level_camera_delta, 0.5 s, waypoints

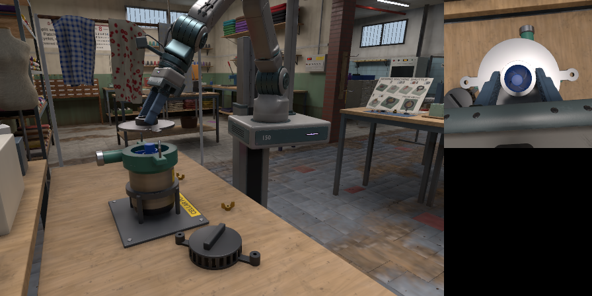R -180 102 653, -46 85 -24, -48 -1 88, 52. Base. Camera 355, 0 27 96, 100 1 0

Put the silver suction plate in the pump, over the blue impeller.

R504503498499499499490 B500500500
